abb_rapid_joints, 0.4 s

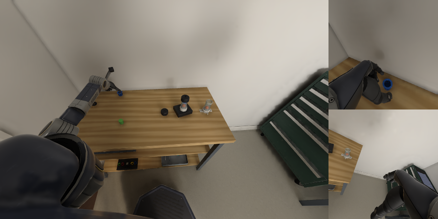R joints 80 91 -46 96 85 -98 14, 437 -400 345, 0 0 -100, 100 0 0, 96, tips 15 -12 123, 21 106 124, 4 106 125, -13 107 122, -28 104 102. L joints 66 66 -69 56 42 -47 70, 626 588 88, 50 -21 -84, -38 -93 0, 37, tips 15 -11 125, 15 -82 126, 7 -43 74, -10 -40 66, -21 -39 59. Torso joints 560. Base. Head 19 48. Camera 107 26 599, 63 22 -75, 33 -95 0
T_ROB_R: MoveAbsJ [79.6,90.7,-46.4,96.2,85.2,-97.6,14.3], vmax, fine, tool0;
T_ROB_R: g_MoveTo 96.0;
T_ROB_R: Set_thumb [15.0,-12.0,123.1];
T_ROB_R: Set_index [21.1,105.6,124.2];
T_ROB_R: Set_middle [4.0,106.3,125.3];
T_ROB_R: Set_ring [-12.5,106.7,121.6];
T_ROB_R: Set_little [-28.1,104.4,102.2];
T_ROB_L: MoveAbsJ [66.1,66.3,-69.2,55.6,42.2,-47.1,70.0], vmax, fine, tool0;
T_ROB_L: g_MoveTo 37.0;
T_ROB_L: Set_thumb [14.9,-10.8,124.6];
T_ROB_L: Set_index [15.1,-82.3,125.6];
T_ROB_L: Set_middle [6.5,-43.4,73.8];
T_ROB_L: Set_ring [-9.9,-40.3,65.8];
T_ROB_L: Set_little [-21.5,-39.1,59.2];
Set_torso [559.8];
Set_base [0.0,0.0,0.0];
Set_head [19.1,48.0];

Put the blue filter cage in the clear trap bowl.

T_ROB_L: MoveAbsJ [65.2,66.6,-68.4,51.5,42.1,-45.5,69.2], vmax, fine, tool0;
T_ROB_L: g_MoveTo 36.5;
T_ROB_L: Set_thumb [15.6,-11.1,124.5];
T_ROB_L: Set_index [15.1,-82.5,125.6];
T_ROB_L: Set_middle [6.5,-43.4,73.9];
T_ROB_L: Set_ring [-10.0,-40.4,65.2];
T_ROB_L: Set_little [-21.1,-38.9,58.6];
Set_base [-0.1,0.1,0.0];
Set_head [19.0,48.0];
